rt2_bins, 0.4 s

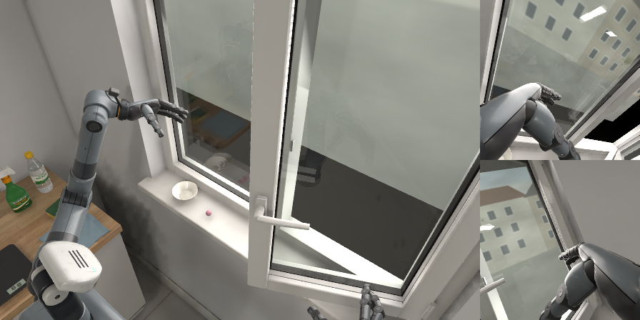R 396 -455 411, 74 58 -34, 67 -64 37, 96, tips 17 -13 122, 29 106 123, 6 107 125, -18 107 121. L 578 214 445, 14 -90 -42, -98 -18 4, 96, tips 17 13 122, 29 -106 124, 6 -107 125, -18 -107 121. Camera -6 -515 1127, 58 46 -68, 62 -78 0

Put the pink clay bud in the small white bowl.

0 128 128 114 128 128 128 0 128 128 128 128 128 128 128 128 128 128 128 128 128 127 114 128 128 128 0 128 128 128 128 128 128 128 128 128 128 128 128
